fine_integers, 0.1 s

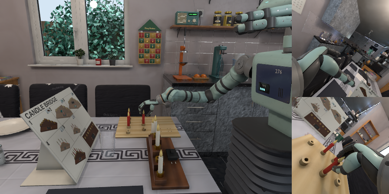R 595 -347 86, 40 -4 -92, 91 -11 40, 28, tips 13 19 104, 20 60 105, 5 60 105. L 457 356 504, 85 -51 -15, -52 -85 -4, 81, tips 13 10 103, 18 -89 104, 3 -89 105. Base. Camera 637 672 464, -5 -96 -26, -100 5 2
59514,-34696,8608,20990,18691,3906,2830,1276,1905,10422,1982,5970,10520,514,6021,10490,45697,35575,50433,20750,-6176,18058,8060,1268,1025,10333,1784,-8897,10429,343,-8945,10526,0,0,0

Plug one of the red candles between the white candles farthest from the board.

59545,-34783,6666,20991,18676,3908,2858,1263,1884,10423,1975,5954,10541,510,5986,10498,45695,35566,50436,20747,-6175,18060,8060,1267,1024,10334,1784,-8896,10429,343,-8945,10527,0,-1,0
